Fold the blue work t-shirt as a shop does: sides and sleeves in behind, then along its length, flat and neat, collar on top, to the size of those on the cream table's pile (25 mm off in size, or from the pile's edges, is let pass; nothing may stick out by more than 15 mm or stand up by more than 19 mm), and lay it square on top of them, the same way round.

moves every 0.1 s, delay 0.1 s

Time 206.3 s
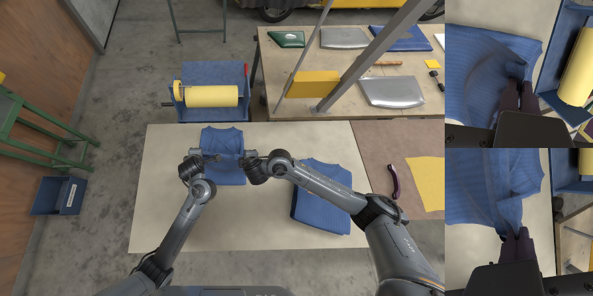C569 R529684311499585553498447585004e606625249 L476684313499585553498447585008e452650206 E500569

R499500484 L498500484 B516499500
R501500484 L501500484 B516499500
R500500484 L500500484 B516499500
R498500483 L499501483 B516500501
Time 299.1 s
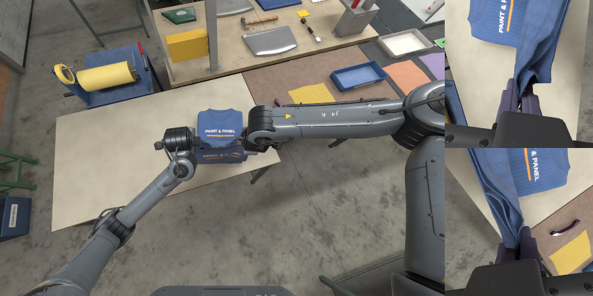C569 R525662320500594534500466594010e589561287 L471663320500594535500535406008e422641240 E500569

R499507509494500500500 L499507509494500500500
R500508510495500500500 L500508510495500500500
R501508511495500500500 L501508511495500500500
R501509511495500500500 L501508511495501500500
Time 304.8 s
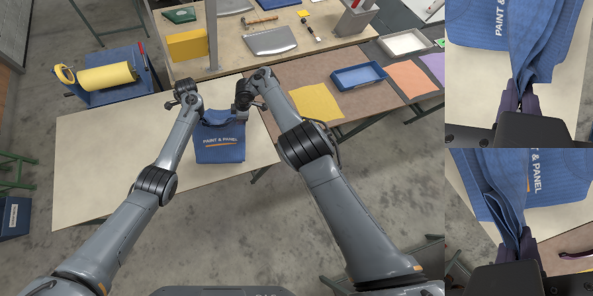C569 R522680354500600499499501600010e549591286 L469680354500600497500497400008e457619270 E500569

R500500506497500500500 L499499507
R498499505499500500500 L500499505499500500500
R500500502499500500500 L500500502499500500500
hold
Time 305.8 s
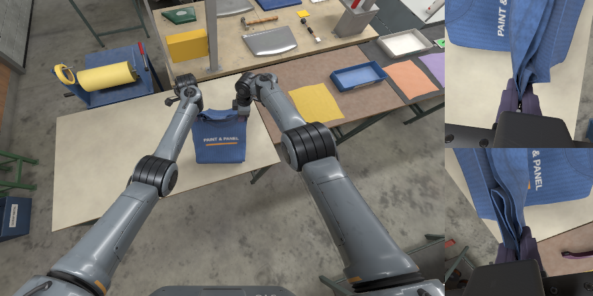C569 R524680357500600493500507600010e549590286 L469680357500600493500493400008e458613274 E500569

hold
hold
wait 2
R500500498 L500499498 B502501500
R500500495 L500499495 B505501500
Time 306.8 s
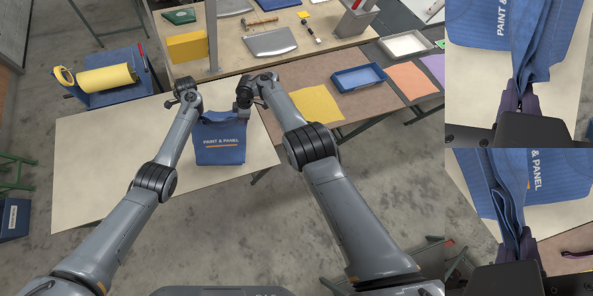C569 R524680353500600493500507600010e550591286 L469680353500600493500493400008e457617270 E500569

R501500486 L501501487 B513501500
R501501487 L501500488 B513501500
R501500488 L501500489 B511500500
R501500491 L500500492 B509500500
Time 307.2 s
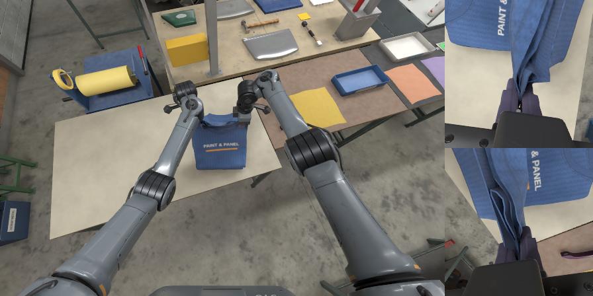C569 R524680347500600493500507600010e553596284 L469680348500600493500493400008e455623266 E500569

R500500494 L500500494 B505500500
B502500500
hold
hold
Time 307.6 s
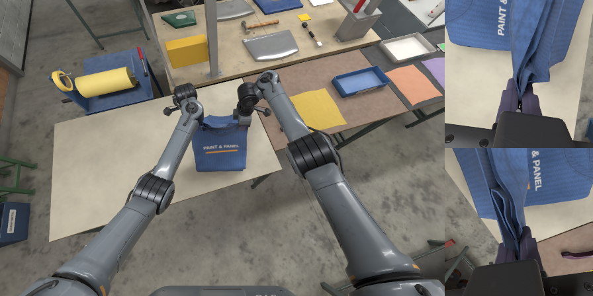C569 R524680345500600493500507600010e555599284 L469680346500600493500493400008e453626264 E500569

R500499500
hold
hold
hold
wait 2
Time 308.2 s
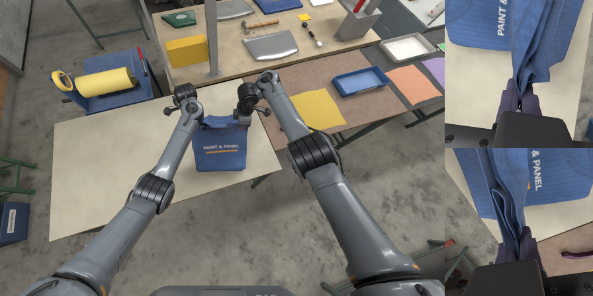C569 R524680345500600493500507600010e555599284 L469680346500600493500493400008e453626264 E500569

R500500501501500500500 L500500501501500500500
R500501501502500500500 L500501501502500500500
R500502501503500500500 L500502501503500500500
R500502502504500500500 L500502502504500500500
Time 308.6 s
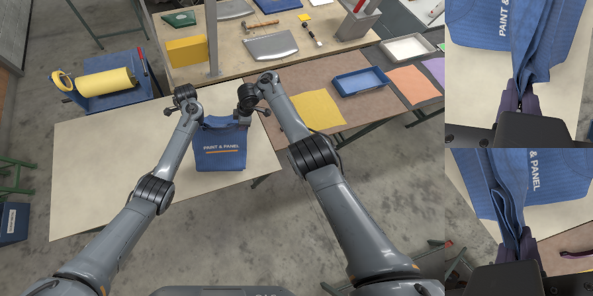C569 R524680346500600495500505600010e556600283 L469680346500600495500495400008e454626264 E500569

R500502503505500500500 L500502503505500500500
R500502503506500500500 L500502504506500500500
R500502503506500500500 L501502503506500500500
R500502502505500500500 L501502503506500500500
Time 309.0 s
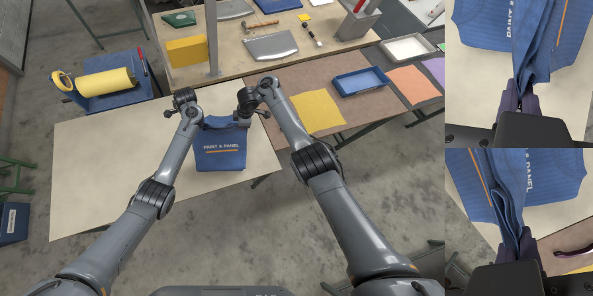C569 R524681347500600504500496600010e560607281 L469681347500600503500503400008e454629261 E500569

R501502503506500500500 L500502503506500500500
R500502503506500500500 L500502503506500500500
R500503502505500500500 L500502503506500501500
R500502503505500500500 L500502503505500501500
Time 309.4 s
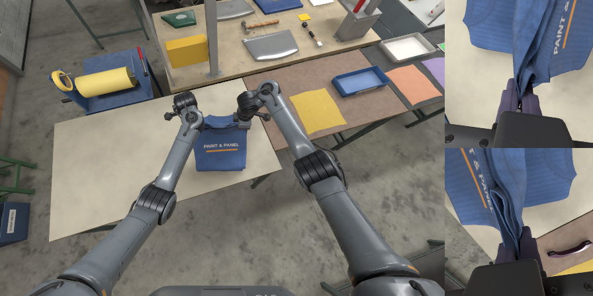C569 R524682348500599512500488599010e564612277 L470682349500599512500512401008e454632257 E500569

R500501502504500500500 L500501503504500500500
R500501502503500500500 L501501502
R500500501 L500501501501500500500
hold
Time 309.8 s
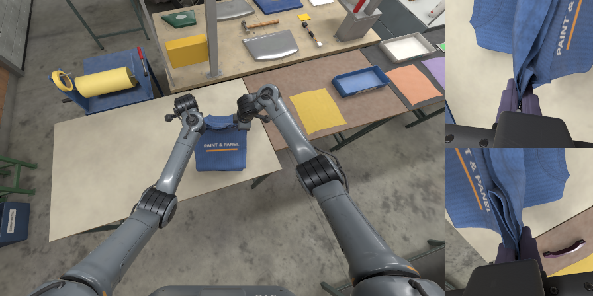C569 R524683349500599517500483599010e567615275 L470683350500599517500517401008e455633255 E500569

hold
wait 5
Re503495504
Re507489507
Re508485509
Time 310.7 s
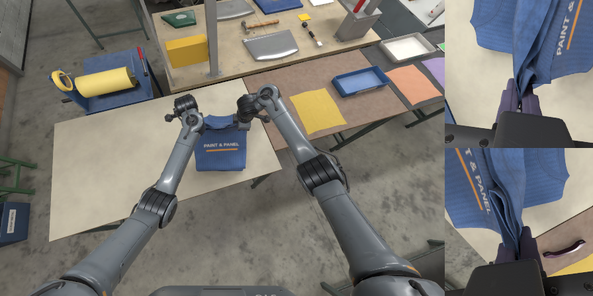C569 R524683349500599517500483599010e567614276 L470683350500599517500517401008e454633255 E500569

Re507485509
Re506485509
Re505485508
Re504484508 L500499500
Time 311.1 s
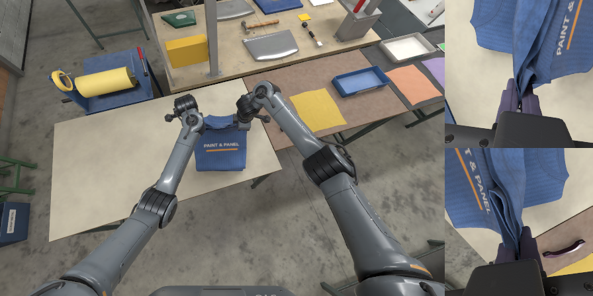C569 R524683349500598517500483598010e570608280 L470683350500599517500517401008e454633255 E500569

Re504484508
Re504483508
Re503486506
hold
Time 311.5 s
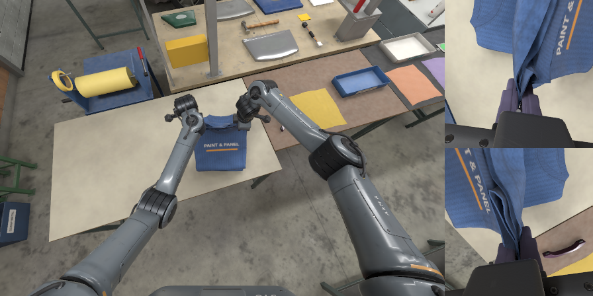C569 R524683349500599517500483599010e572601283 L470683350500599517500517401008e454633255 E500569

hold
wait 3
L500500500
R500500499 L500500499
R500500498 L500500498 B502500500
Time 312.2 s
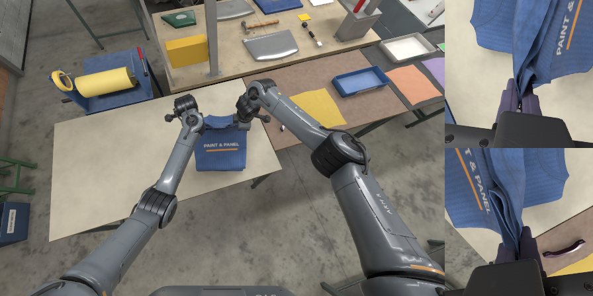C569 R524683349500599517500483599010e572599284 L470683349500599517500517401008e454633255 E500569

R501500498 L500500498 B503500500
R501500498 L500499498 B503500500
R500500496 L501499496 B504500500
R500500495 L500500495 B505500500
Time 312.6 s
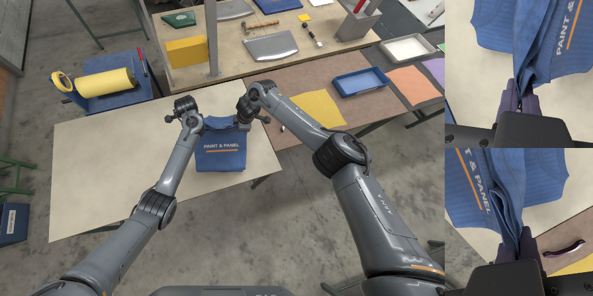C569 R524683347500599517500483599010e573600283 L470683348500599517500517401008e454634254 E500569

R501499496 L500500495 B505501500
R500499495 L501500494 B506501500
R500500493 L500501493 B507500500
R501500493 L500499494 B508500500
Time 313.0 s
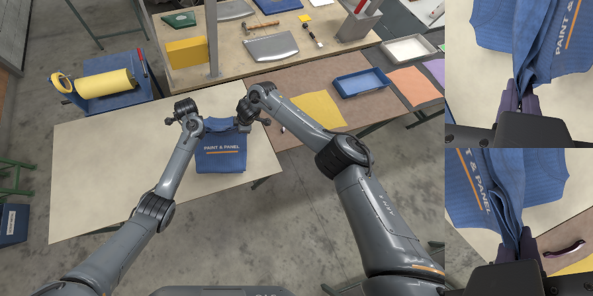C569 R524683345500599517500483599010e575601282 L470683345500599517500517401008e453636252 E500569

R501500492 L501499492 B508501500
R499500491 L500500491 B509501500
R500500490 L500500491 B509500500
R502499491 L502500491 B510500500
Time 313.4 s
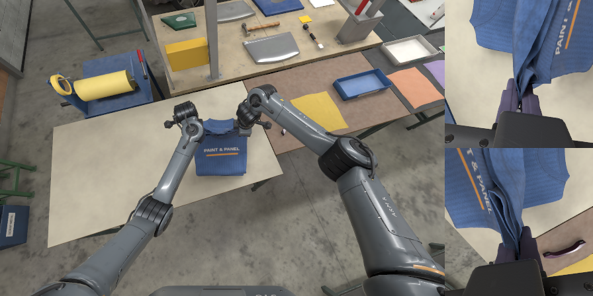C569 R524683341500599517500483599010e578602281 L470683342500599517500517401008e451638249 E500569

R502500490 L501501489 B511501500
R499500489 L499500489 B511501500
R499500489 L500499489 B511501500
R502500488 L502500488 B512500500
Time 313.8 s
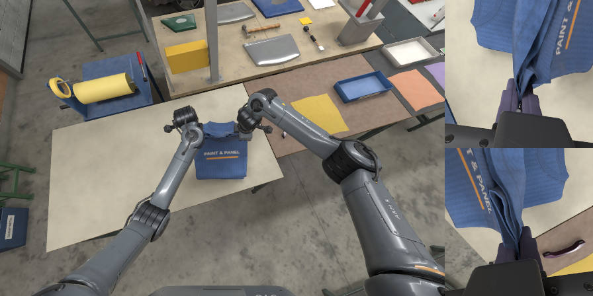C569 R525683336500599517500483599010e581604280 L470683337500598517500517402008e448640246 E500569

R502500487 L501500488 B513500500
R501499487 L501500487 B514501500
R500500486 L500500486 B514501500
R500500486 L500500487 B514501500
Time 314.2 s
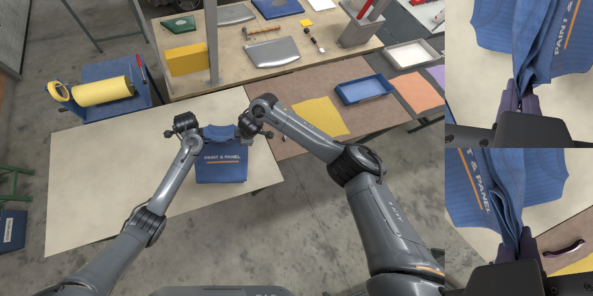C569 R525683330500598517500483598010e585605278 L471683331500598517500517402008e445642242 E500569

R501500486 L502500486 B514501500
R501500486 L501500485 B515501500
R501500485 L500500485e489503493 B516501501
R501500485 L501500485e489502494 B516501501
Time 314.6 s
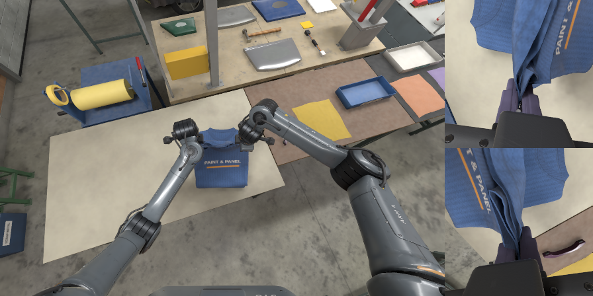C569 R526683324500598517500483598010e588607275 L471683325500599517500517401008e441644237 E500569

R501500485e507500497 L501499485e489502493 B516501500
R501500484e507498498 L501500484e489502492 B516501500
R501500484e507499498 L501500484e489502492 B516501500
R501500484e507498498 L501500484e488502492 B516500500
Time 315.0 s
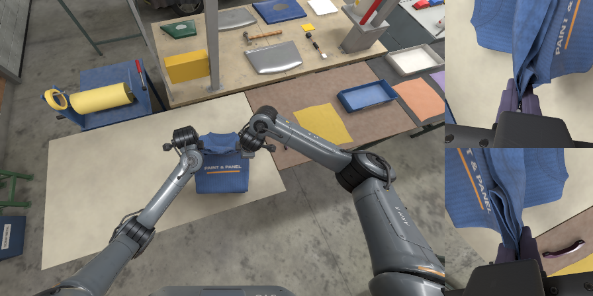C569 R526683317500598517500483598010e591607274 L472683318500599517500517401008e436645234 E500569

R501500484e507497499 L500500484e488502492 B517500500
R501499483e506497499 L501500483e488502492 B517501500
R501499484e506497499 L501500484e488501492 B517501500
R501501483e506497499 L501500483e488500492 B517501500
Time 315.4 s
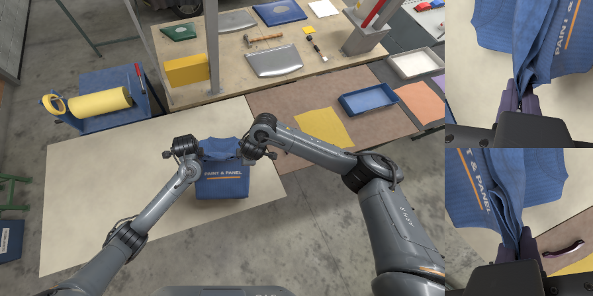C569 R527683310500598517500483598010e594606273 L472683310500598517500517402008e430646230 E500569

R501500483e505497499 L502500483e488500493 B517501500
R501500483e505497499 L500500484 B517501500
R501500483e505497500 L501500484 B517501500
R501500484e504497500 L501500483 B517501500
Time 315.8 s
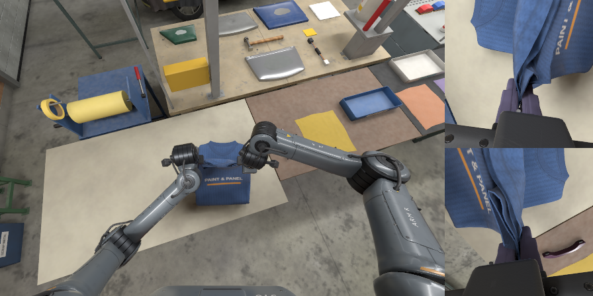C569 R527683302500598517500483598010e597605273 L473683303500598517500517402008e425646227 E500569

R501500484e503497500 L501500483 B517501500
R501500484e503497500 L501500484 B517501500
R501500484e503498500 L501500484 B517501500
R501500484e502498500 L501500484 B516501500
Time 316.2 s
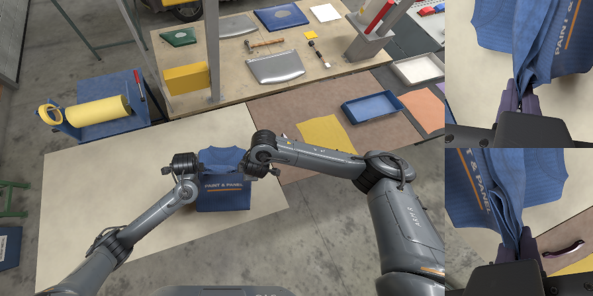C569 R528683295500598517500483598010e598604273 L473683295500599517500517401008e420646224 E500569

R501500484e502497500 L501500484 B516501500
R501500484e501497501 L501500484 B516501500
R501499485e501497501 L501500485 B516501500
R501499485e500498501 L501499486 B515501500
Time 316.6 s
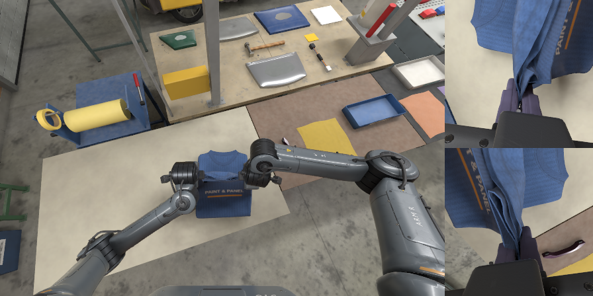C569 R528683287500599517500483599010e599603273 L474683288500599517500517401008e415645222 E500569

R501500485e500498501 L501500486 B515501500
R501501486e499497502 L500500486 B515501500
R500500487e499497502 L500500486 B514501500
R500499487e499498502 L501500487 B513500500
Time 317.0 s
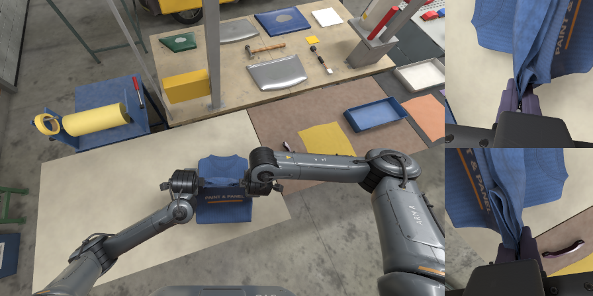C569 R529683281500598517500483598010e599602273 L474683282500599517500517401008e410643221 E500569

R501500486e498498502 L501500487 B513500500
R501500487e498498502 L501499488 B513501501
R500500489e498498502 L500499488 B512501501
R500500489e498498502 L500500488 B512501500
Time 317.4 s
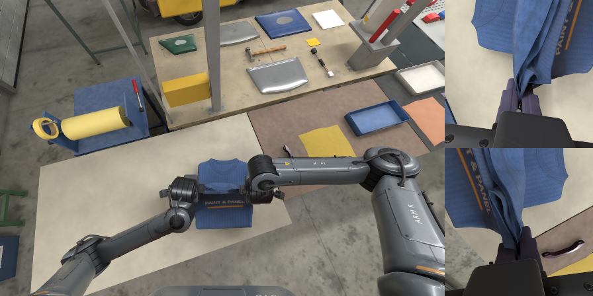C569 R529683275500599517500483599010e599601274 L474683276500599517500517401008e407642220 E500569

R502500489e498498502 L502501489 B511500499
R501499490e497498502 L501500491 B510500500
R501500490e497497503 L501500490 B510501500
R500500491 L500500491 B510501500
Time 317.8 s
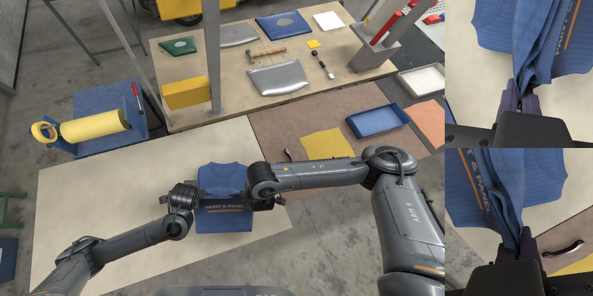C569 R529683270500599517500483599010e598600275 L475683271500599517500517401008e404641220 E500569

R500500492 L500499492 B509501500
R501500491e497499502 L501499492 B508500500
R500500492e496497503 L500500492 B507500500
R500499495e497498502 L500500494 B506500500
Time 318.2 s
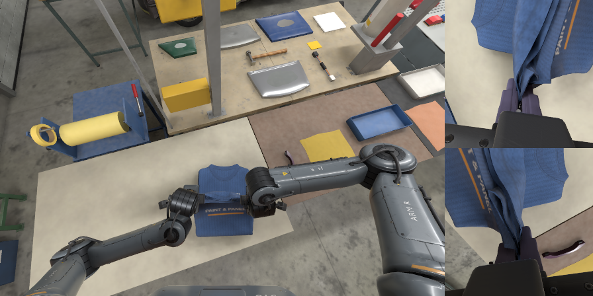C569 R529683266500599517500483599010e597599276 L475683267500599517500517401008e401640220 E500569

R500500495e498499502 L500500495 B506500500
R501500495e498499502 L501500495 B505501500
R501500496e498499501 L501500496 B504501500
R500500496 L499500496 B504500500
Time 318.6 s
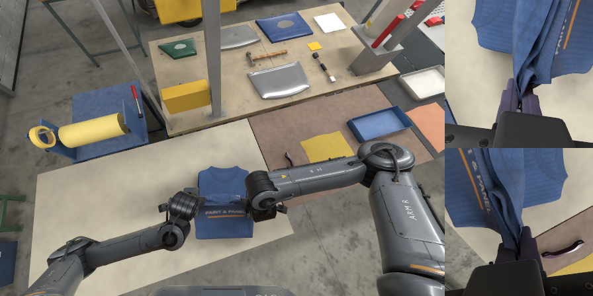C569 R529683264500599517500483599010e596599277 L475683265500599517500517401008e400639220 E500569

R500500497 L500500497 B503500500
R500500498 L501500499 B502500500
L500500498
R500500499 B501500500
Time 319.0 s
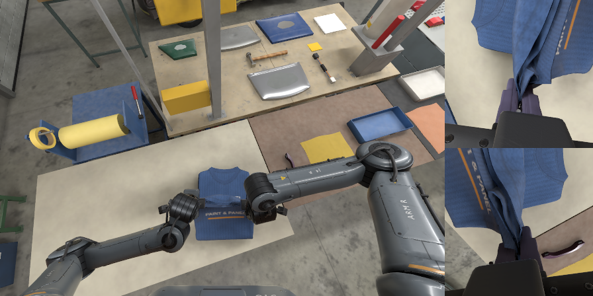C569 R529683263500599517500483599010e595599278 L475683264500599517500517401008e399639220 E500569

hold
hold
hold
hold
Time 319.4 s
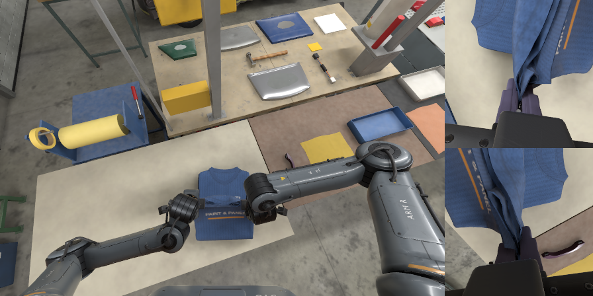C569 R529683263500599517500483599010e595599278 L475683264500599517500517401008e399638220 E500569

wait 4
R500501501499500500500 L500501501499500500500
R500502503498500500500e502494502 L500502503498500500500
R501503505497500500500e502489504 L500503505497500500500
R500504506496500500500e504490503 L500504506496500500500
